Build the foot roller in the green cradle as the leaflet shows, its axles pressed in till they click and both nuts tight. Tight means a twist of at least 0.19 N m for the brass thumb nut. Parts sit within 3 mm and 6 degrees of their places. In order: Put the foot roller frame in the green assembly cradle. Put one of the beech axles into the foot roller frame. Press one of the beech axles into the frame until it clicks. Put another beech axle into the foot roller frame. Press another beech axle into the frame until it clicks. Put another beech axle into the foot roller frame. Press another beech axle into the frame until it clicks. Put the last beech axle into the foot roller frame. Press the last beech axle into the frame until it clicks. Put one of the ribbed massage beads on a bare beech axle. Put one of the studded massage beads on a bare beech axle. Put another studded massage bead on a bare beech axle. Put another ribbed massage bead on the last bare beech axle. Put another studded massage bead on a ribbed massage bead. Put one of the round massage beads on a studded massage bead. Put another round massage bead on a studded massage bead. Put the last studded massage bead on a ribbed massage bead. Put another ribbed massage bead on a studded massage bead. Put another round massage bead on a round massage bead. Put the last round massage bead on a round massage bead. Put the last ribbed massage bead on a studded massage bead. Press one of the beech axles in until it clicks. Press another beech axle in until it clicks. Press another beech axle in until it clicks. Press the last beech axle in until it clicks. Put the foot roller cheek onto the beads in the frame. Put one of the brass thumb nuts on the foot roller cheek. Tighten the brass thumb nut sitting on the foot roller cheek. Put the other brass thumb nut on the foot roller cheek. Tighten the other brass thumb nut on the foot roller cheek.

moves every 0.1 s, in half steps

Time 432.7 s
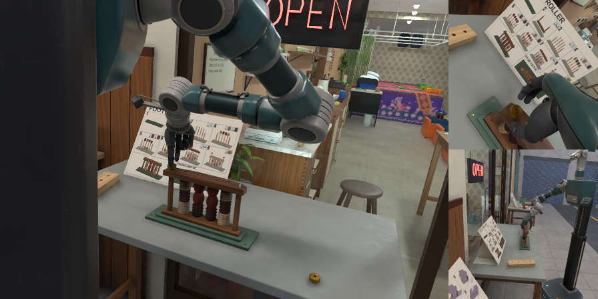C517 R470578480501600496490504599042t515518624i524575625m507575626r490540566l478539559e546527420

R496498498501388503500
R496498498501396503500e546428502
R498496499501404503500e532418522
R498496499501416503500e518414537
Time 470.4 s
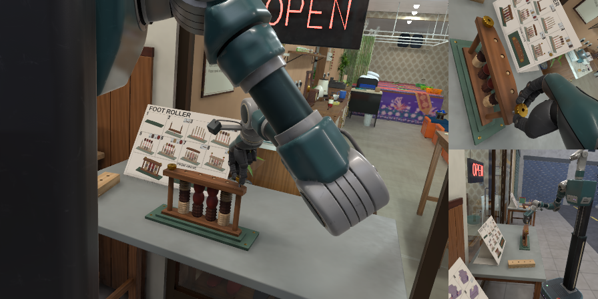C517 R519580457514599502472502596018t516532623i524564625m507566625r490543556l478542551e544542356

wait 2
R496500498
R496502498
hold
R498504499
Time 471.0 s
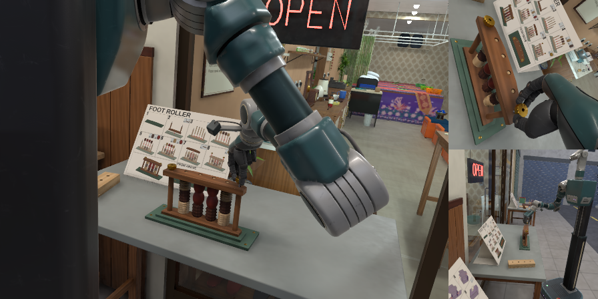C517 R518581457514599502472502596018t516532623i524564625m507566625r490543556l478542551e543542356

R498504499
R498504499
R498504499
R496504498
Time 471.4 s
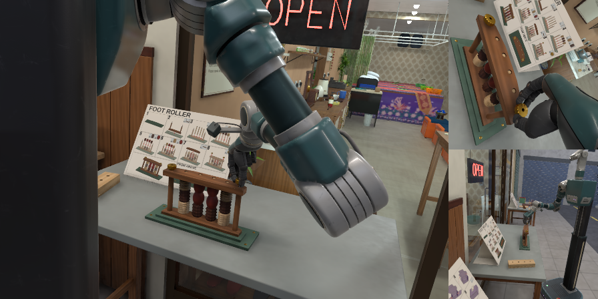C517 R518582457514599502472502596018t516532623i524564625m507566625r490543556l478542551e543543356

R496504498
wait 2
R498498499
hold
R498504499
R498508499
